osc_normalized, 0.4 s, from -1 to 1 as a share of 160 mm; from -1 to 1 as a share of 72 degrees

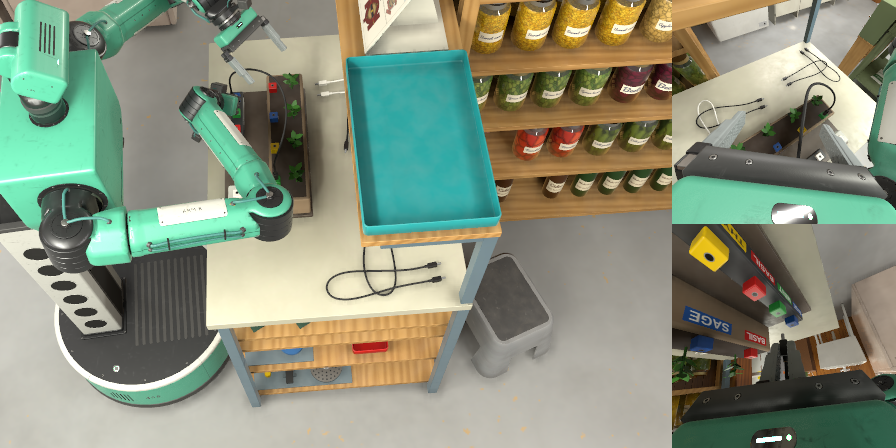R 399 257 125, 32 63 -71, -89 46 0, 11. L 504 195 315, 54 -50 -68, -72 -69 -6, 110. Base. Camera 512 -987 1649, 6 47 -88, 99 -15 -1

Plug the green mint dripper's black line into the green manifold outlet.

[0.001, 0.004, -0.040, -0.001, -0.002, 0.002, 0.99, 0.001, -0.003, 0.000, 0.000, 0.000, 0.000, -1.00, 0.000, 0.000, 0.000]
